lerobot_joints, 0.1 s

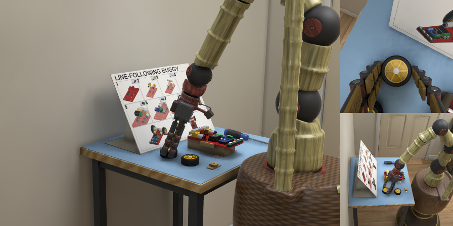R joints -4 -11 40 122 37 13 -59, 453 69 29, 30 16 -94, 47 -88 0, 58. Torso joints 127. Camera -536 1262 534, 62 -75 -24, -77 -64 1
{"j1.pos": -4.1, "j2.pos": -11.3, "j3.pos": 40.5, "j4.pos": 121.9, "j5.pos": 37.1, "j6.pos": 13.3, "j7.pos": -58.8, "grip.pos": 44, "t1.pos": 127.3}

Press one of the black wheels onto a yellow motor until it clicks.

{"j1.pos": -4.1, "j2.pos": -11.3, "j3.pos": 40.7, "j4.pos": 121.7, "j5.pos": 37.2, "j6.pos": 13.3, "j7.pos": -59.0, "grip.pos": 37, "t1.pos": 127.3}
